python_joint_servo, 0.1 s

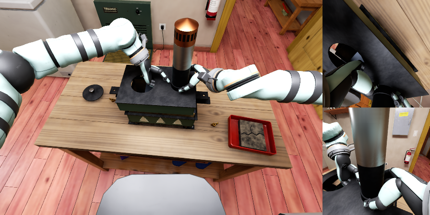R joints 65 66 -69 130 44 -56 134, 454 -72 213, 7 67 -74, 100 -9 1, 51, tips 13 8 105, 20 73 105, 6 72 105. L joints 79 37 -73 77 149 -84 165, 474 -31 197, -18 -95 -26, 40 -31 86, 0, tips 6 -40 100, 18 -44 104, 6 -49 107. Torso joints 269. Base. Camera 117 -1 602, 52 0 -85, -1 -100 0
right.servo_j([1.127, 1.151, -1.212, 2.276, 0.773, -0.978, 2.341])
right.gripper.move(0.051)
right.move_thumb(0.013, 0.008, 0.105)
right.move_index(0.020, 0.073, 0.105)
right.move_middle(0.006, 0.072, 0.105)
left.servo_j([1.381, 0.652, -1.265, 1.353, 2.598, -1.462, 2.886])
left.gripper.move(0.000)
left.move_thumb(0.006, -0.040, 0.100)
left.move_index(0.018, -0.044, 0.104)
left.move_middle(0.006, -0.049, 0.107)
torso.move(0.269)
base.move(0.000, 0.000, 0.000)

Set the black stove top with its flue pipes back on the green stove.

right.servo_j([1.130, 1.150, -1.213, 2.274, 0.782, -0.978, 2.340])
right.gripper.move(0.036)
right.move_thumb(0.017, 0.039, 0.098)
right.move_index(0.019, 0.056, 0.103)
right.move_middle(0.004, 0.058, 0.102)
left.servo_j([1.385, 0.655, -1.264, 1.355, 2.603, -1.465, 2.890])
left.gripper.move(0.001)
left.move_thumb(0.017, -0.062, 0.087)
left.move_index(0.016, -0.030, 0.097)
left.move_middle(0.004, -0.028, 0.094)
